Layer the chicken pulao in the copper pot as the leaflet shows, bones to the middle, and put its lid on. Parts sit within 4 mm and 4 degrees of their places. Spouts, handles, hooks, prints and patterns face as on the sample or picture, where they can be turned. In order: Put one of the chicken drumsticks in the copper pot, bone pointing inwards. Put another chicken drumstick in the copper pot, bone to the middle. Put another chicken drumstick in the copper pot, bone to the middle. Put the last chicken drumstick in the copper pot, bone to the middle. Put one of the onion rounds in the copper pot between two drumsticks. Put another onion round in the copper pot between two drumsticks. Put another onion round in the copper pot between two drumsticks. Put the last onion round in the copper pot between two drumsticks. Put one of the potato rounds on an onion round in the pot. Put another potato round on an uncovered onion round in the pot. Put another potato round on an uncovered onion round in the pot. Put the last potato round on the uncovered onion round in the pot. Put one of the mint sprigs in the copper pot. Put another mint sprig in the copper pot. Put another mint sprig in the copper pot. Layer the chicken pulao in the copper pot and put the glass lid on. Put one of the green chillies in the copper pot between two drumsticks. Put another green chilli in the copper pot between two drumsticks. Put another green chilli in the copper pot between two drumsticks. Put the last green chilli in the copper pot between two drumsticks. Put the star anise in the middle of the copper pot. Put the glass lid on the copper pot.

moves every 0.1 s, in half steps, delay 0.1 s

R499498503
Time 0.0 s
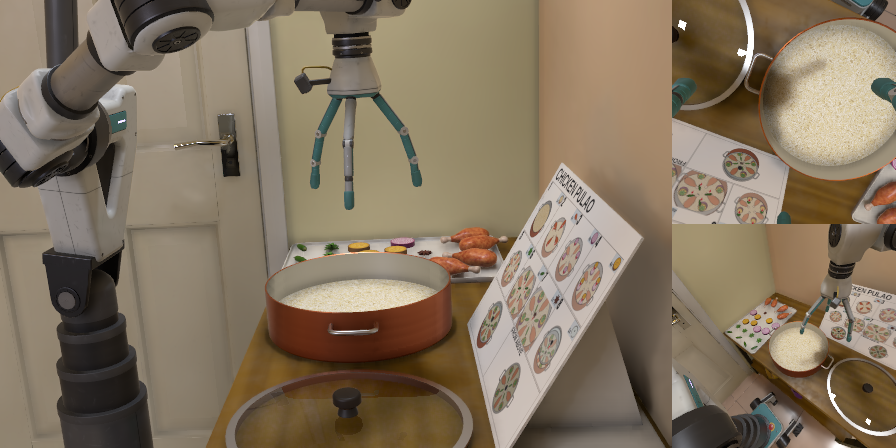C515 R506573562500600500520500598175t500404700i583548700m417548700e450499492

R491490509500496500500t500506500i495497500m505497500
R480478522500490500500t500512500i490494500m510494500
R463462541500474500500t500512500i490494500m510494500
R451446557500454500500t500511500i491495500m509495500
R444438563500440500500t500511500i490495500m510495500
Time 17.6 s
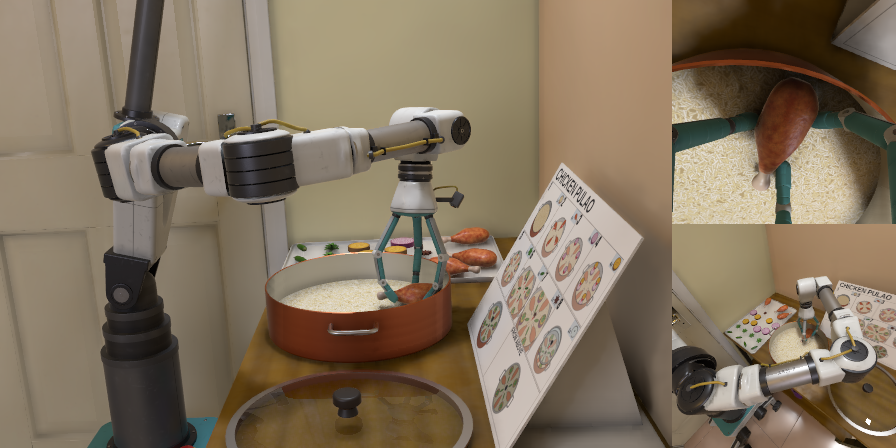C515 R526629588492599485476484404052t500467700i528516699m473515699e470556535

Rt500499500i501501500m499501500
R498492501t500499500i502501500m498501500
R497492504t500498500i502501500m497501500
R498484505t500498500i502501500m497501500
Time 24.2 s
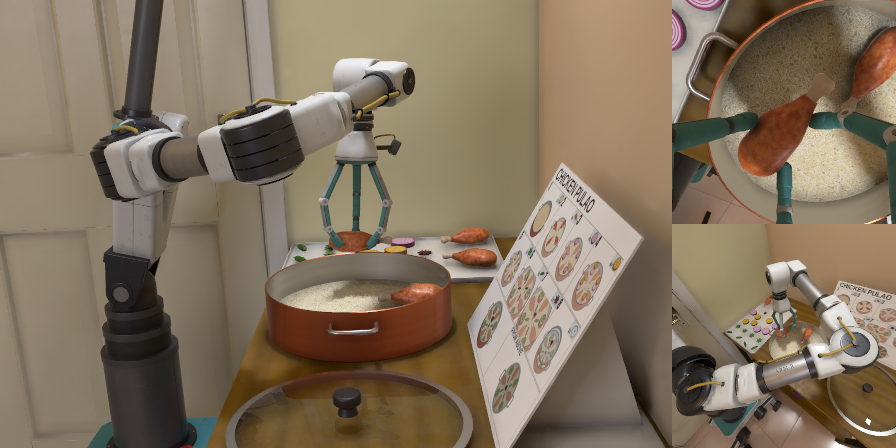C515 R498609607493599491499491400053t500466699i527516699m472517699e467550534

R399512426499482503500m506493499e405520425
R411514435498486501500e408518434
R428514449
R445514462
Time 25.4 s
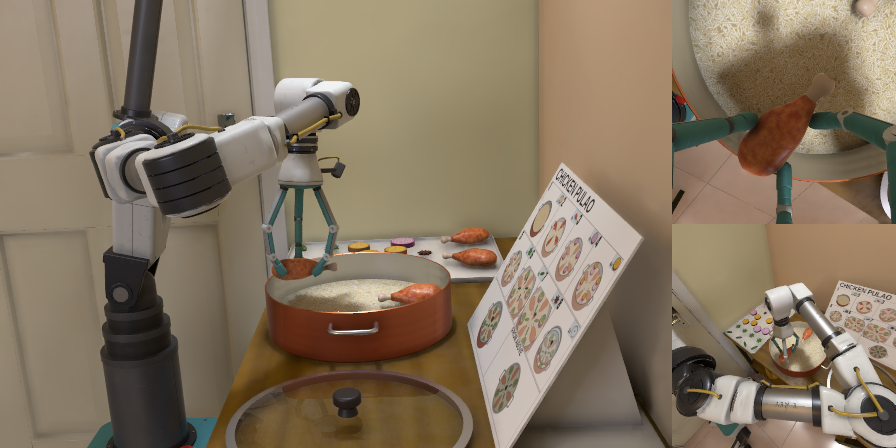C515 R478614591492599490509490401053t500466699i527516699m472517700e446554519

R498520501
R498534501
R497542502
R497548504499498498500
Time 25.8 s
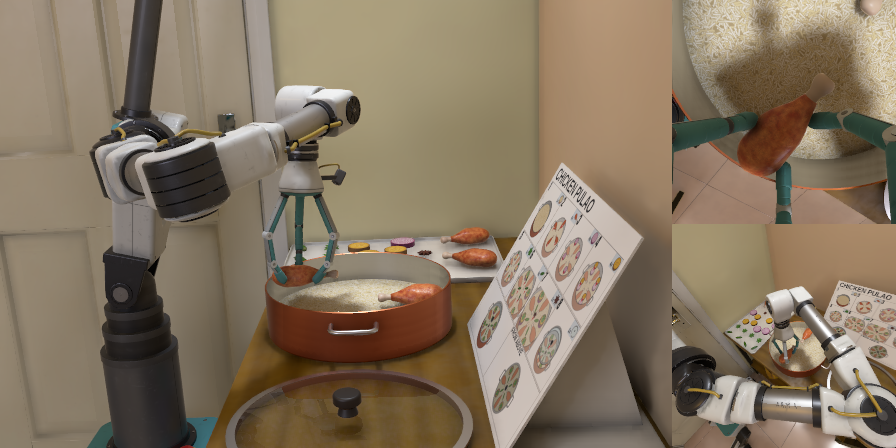C515 R478619591492599490509490401053t500466699i527516699m472516700e446557519

R497550504
R499542503
R498534501502500499500
R499520503
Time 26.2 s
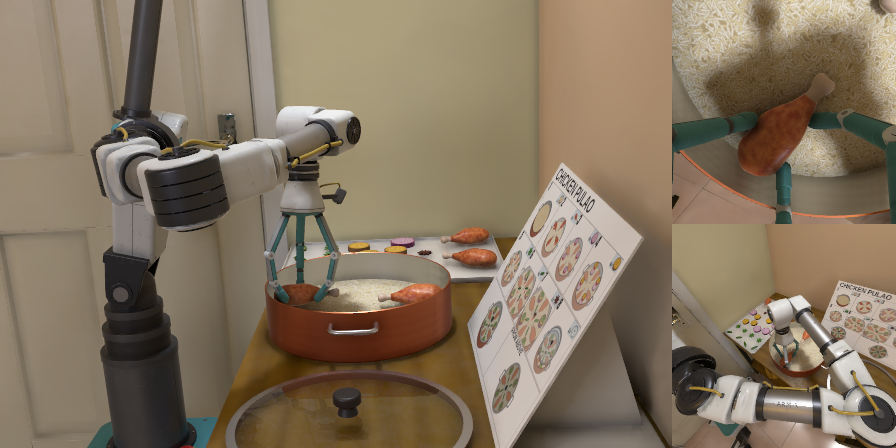C515 R478627591492599490510490401053t500466699i527516699m472516700e446560518

R498512501
hold
hold
hold
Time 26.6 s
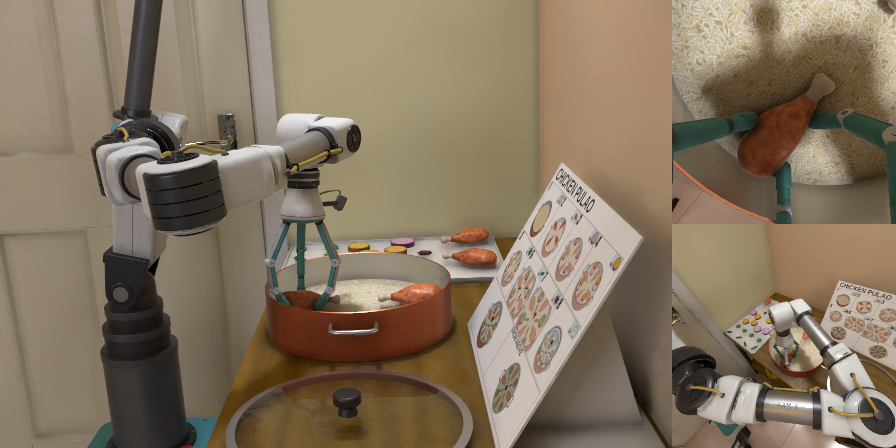C515 R478629591493599490510491401054t500465699i528516699m471517700e445561518

Rt500504499i498497499m503496499
R497496504t500501500i499500500m500500501
Rt500499500i501501500m499500500
R497494504t500499500i502501500m499501500
Rt500498500m498501500
R499492503t500498500i502501500m498501500
R499484503
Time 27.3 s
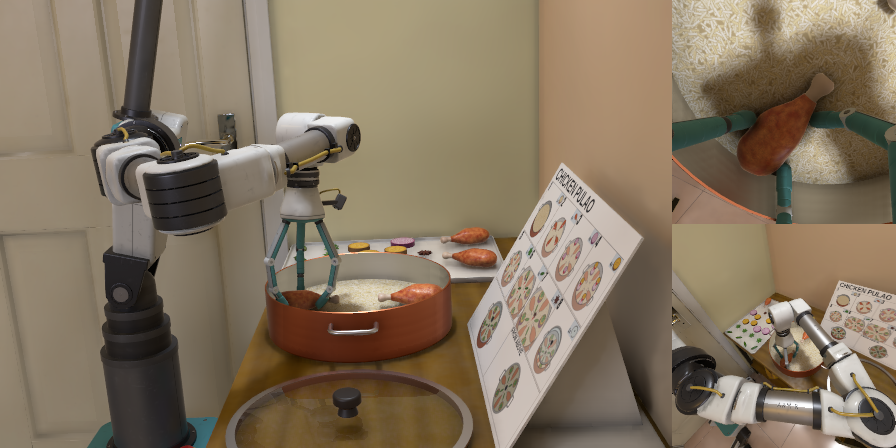C515 R478628591493599490510491401059t500463700i530517699m469518700e445560518

R501474506t500500499i502501500e501488502
R506454510t500501500i502501500e508480507
R514438522e520470512
R534436545
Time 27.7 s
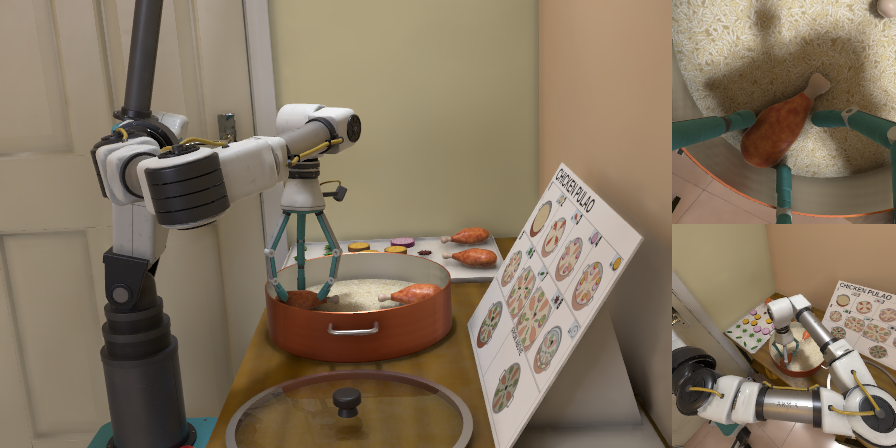C515 R479622592493599490510491401060t500463699i531518699m468518700e448557519

R556444572502500499500
R575460589
R582472598505500497500
R580482599507500496500
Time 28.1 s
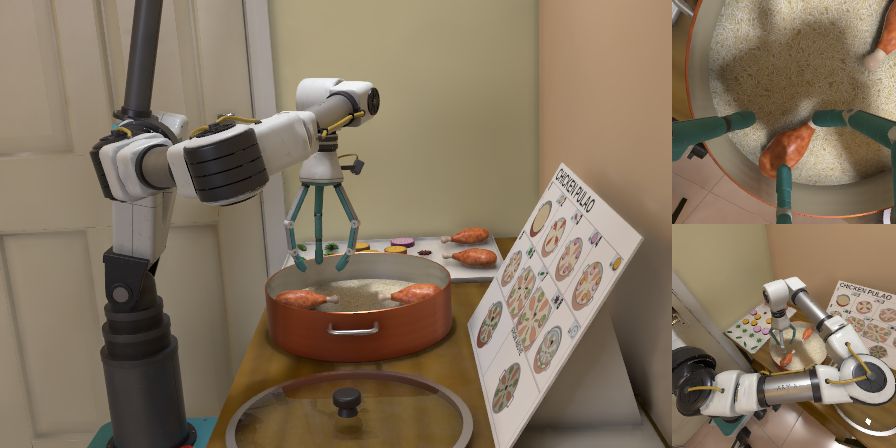C515 R490614606493599491510492401060t500463699i532519699m468518700e463552530

R580488599509500495500
R583492600509500495500e570492573
R583496600509500495500e564492574
R583498600509500495500
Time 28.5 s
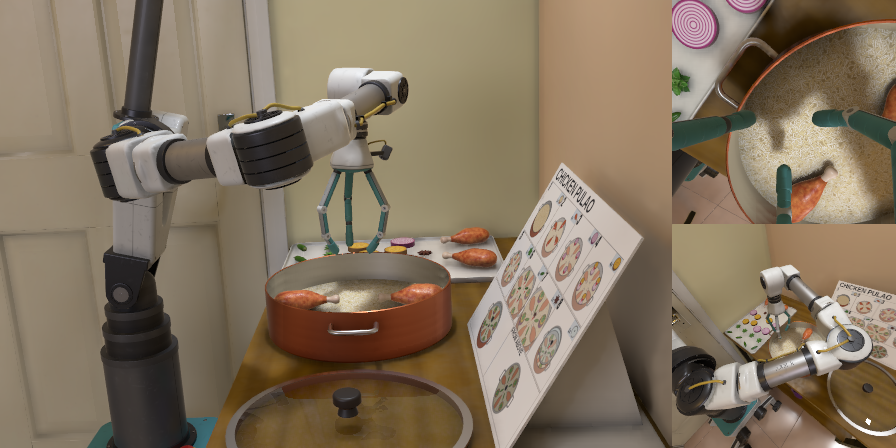C515 R505613623495600496509497400060t500463699i532519699m468518700e477551544

R582500598510500494500
R582502598510500494500
R582504598510500494500
R582506598509500495500
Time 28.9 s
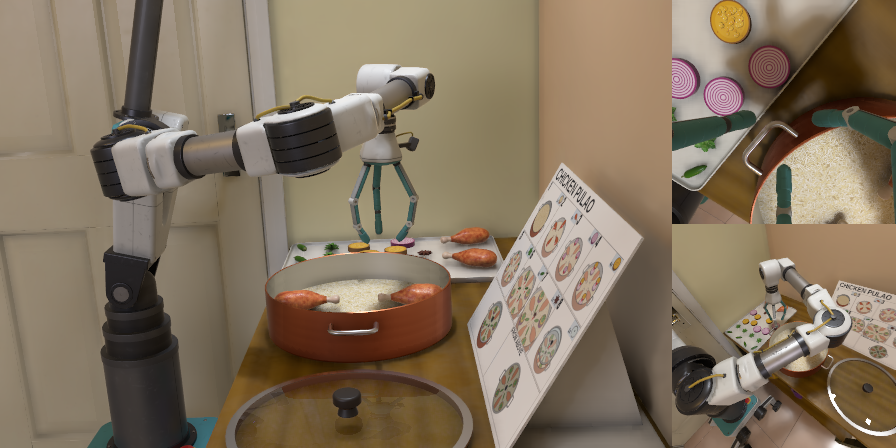C515 R520613640497600502509502400060t500463699i532519699m468518700e487551558

R583506600509500495500
R583508600509500495500
R580510599510500494500
R580512599510500494500
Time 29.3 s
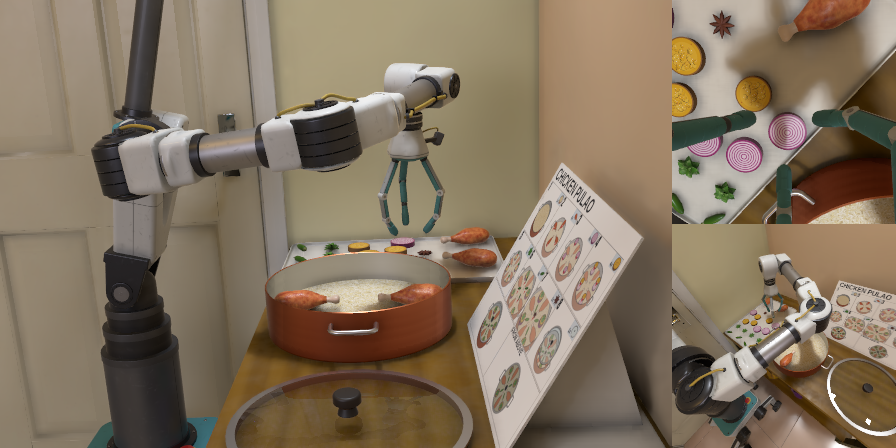C515 R535615658498600507509507401060t500463699i532519699m468518700e494553575

R582512598510500494500
R582514598509500495500
R580516599509500495500
R580520599508500493500
